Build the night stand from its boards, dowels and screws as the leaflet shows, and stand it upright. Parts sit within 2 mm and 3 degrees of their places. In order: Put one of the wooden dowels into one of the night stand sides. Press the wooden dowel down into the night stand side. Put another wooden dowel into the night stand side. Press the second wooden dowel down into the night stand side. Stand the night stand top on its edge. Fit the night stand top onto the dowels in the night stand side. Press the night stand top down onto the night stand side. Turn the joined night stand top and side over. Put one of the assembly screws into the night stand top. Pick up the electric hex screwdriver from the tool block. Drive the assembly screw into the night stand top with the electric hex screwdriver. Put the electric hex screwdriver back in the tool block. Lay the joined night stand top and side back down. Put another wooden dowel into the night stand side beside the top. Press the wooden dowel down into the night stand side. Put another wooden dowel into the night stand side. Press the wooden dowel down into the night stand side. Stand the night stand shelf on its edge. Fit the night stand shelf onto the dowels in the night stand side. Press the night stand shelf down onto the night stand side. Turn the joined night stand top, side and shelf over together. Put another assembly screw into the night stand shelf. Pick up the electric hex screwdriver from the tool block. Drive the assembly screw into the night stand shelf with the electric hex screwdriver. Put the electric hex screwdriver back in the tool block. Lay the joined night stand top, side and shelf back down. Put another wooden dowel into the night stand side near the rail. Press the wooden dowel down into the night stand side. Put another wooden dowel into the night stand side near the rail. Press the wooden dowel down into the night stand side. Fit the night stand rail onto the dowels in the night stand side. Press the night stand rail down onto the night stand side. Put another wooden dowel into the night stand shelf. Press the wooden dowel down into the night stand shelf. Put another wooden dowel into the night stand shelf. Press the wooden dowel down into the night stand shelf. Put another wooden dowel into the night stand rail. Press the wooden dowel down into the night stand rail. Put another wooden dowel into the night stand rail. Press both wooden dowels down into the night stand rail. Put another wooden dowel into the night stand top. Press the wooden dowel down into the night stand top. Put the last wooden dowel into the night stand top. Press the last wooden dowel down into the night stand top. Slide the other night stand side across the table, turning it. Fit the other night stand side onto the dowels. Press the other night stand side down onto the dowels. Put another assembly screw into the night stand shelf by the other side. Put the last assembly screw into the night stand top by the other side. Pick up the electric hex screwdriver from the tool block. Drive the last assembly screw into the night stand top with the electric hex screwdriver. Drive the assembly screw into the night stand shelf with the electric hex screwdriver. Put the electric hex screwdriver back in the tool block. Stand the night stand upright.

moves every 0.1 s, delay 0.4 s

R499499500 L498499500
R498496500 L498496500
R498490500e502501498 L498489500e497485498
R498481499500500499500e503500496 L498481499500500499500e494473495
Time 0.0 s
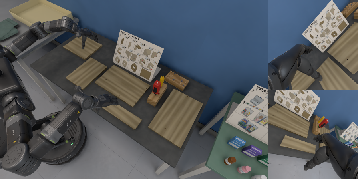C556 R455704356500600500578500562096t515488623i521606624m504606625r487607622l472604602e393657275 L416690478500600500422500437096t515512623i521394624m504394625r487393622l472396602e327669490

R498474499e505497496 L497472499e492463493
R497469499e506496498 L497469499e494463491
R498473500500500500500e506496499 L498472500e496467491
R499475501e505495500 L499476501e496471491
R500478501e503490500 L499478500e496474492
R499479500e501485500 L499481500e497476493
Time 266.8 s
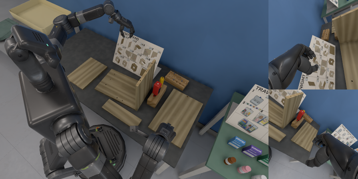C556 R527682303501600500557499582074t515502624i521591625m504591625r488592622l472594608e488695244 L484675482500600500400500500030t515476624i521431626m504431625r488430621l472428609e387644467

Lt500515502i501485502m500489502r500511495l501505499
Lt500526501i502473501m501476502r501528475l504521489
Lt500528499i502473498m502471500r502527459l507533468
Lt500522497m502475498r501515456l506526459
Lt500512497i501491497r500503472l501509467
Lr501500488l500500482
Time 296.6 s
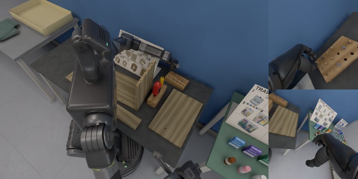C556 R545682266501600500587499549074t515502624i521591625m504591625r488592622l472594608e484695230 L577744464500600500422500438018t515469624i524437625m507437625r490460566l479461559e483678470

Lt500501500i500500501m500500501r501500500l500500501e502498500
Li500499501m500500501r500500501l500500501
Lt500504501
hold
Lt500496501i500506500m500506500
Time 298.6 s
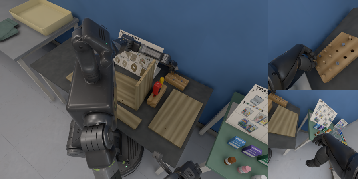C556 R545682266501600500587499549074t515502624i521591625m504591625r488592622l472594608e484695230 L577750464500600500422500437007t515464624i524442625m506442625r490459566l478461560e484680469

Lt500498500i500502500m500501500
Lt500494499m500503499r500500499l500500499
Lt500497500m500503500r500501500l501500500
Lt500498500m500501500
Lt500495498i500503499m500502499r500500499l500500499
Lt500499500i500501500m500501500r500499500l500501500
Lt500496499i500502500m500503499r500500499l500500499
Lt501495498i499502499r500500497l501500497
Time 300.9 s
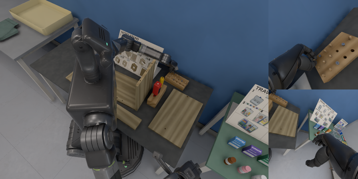C556 R545682266501600500587499549074t515502624i521591625m504591625r488592622l472594608e484695230 L577750464500600500422500437000t515459623i524444625m507446624r490459558l478459552e484680469

hold
hold
hold
hold
hold
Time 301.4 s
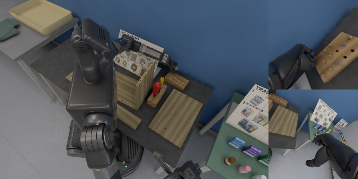C556 R545682266501600500587499549074t515502624i521591625m504591625r488592622l472594608e484695230 L577750464500600500422500437000t515459623i524444625m507446624r490458558l478459552e484680469

hold
hold
hold
hold
hold
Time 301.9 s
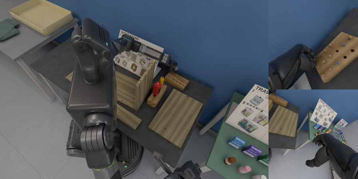C556 R545682266501600500587499549074t515502624i521591625m504591625r488592622l472594608e484695230 L577750464500600500422500437000t515459623i524444625m507446624r490458558l478459552e484680469

hold
hold
hold
hold
hold
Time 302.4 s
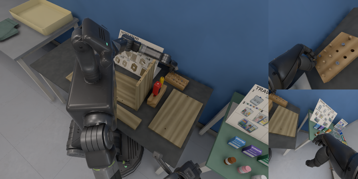C556 R545682266501600500587499549074t515502624i521591625m504591625r488592622l472594608e484695230 L577750464500600500422500437000t515459623i524444625m507446624r490458558l478459552e484680469

hold
hold
hold
hold
hold
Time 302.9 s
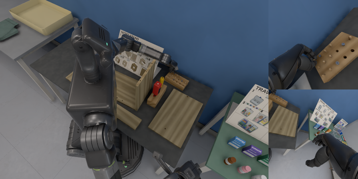C556 R545682266501600500587499549074t515502624i521591625m504591625r488592622l472594608e484695230 L577750464500600500422500437000t515459623i524444625m507446624r490458558l478459552e484680469

hold
hold
hold
hold
hold
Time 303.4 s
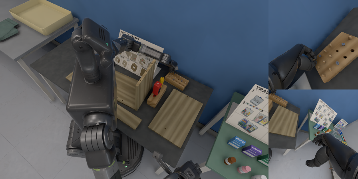C556 R545682266501600500587499549074t515502624i521591625m504591625r488592622l472594608e484695230 L577750464500600500422500437000t515459623i524444625m507446624r490458558l478459552e484680469

L500494500
L500488500
L500477500t499496499r500499499
L501469500
L505461501500499497500
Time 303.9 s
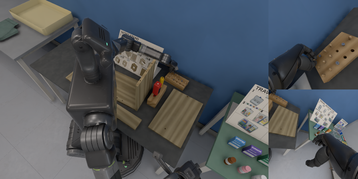C556 R545682266501600500587499549074t515502624i521591625m504591625r488592622l472594608e484695230 L577750464500600500422500437000t515459623i524444625m507446624r490458558l478459552e484680469

L509458502501498493500t501496499
L516458504503497487500
L521459505504495483500t501498500r500500501
L522458506505494480500l501500501
L519456507505494479500r500501502e498495503
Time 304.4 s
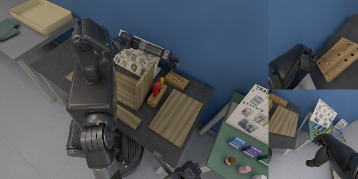C556 R545682266501600500587499549074t515502624i521591625m504591625r488592622l472594608e484695230 L578739464501600500422501437000t515459623i524444625m507446624r490458557l478459552e483676471

L514453508505494479500t500498499i499501500m500501500l500501502e496492505
L511450509504494479500t500499499r500501502l500501502
L506448509504494480500r500500502l500501502
L502447510504494480500t500499500m499500500r500500502l501500502
L498445510504494480500t500499500i500501500m500499500r500500502
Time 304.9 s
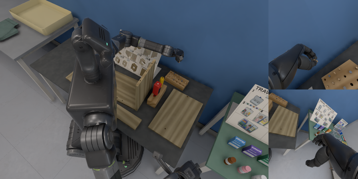C556 R545682266501600500587499549074t515502624i521591625m504591625r488592622l472594608e484695230 L587719467528596508431526432000t515459624i524444625m506446624r490458558l479459553e482673473

L495444511504493479500
L492443511504493479500l500501501
L489443511504493480500r500501501e489487507
L486442511504493480500t499500500e490484507
L484442512504493480500l500500501
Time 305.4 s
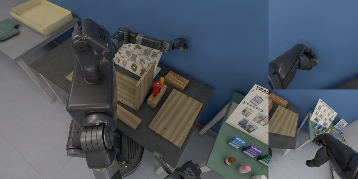C556 R545682266501600500587499549074t515502624i521591625m504591625r488592622l472594608e484695230 L591693472557580518451550429000t515460624i523443625m506446625r490459562l479460556e478670476

L481443512504494480500r500500501
L479445512504494481500
L478445511503494482500t501500500
L477445511503493482500
L475445511503493481500
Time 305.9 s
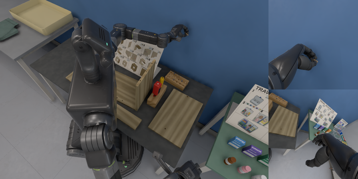C556 R545682266501600500587499549074t515502624i521591625m504591625r488592622l472594608e484695230 L586665478578555530480567428001t515460624i524443625m506445625r490460563l478461557e473664479

L473447511503493481500l501500501
L472448512503493481500
L471449511503493482500
L469449511503493481500
L468450511503493481500
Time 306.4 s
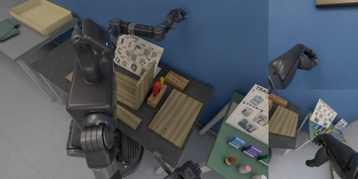C556 R545682266501600500587499549074t515502624i521591625m504591625r488592622l472594608e484695230 L576637484587528541509572431001t515460624i524443625m506445625r490460564l478461557e467657481

L466451511503493481500
L465452511503493481500
L464453511503493481500
L463454511502493481500
L461456510502493481500
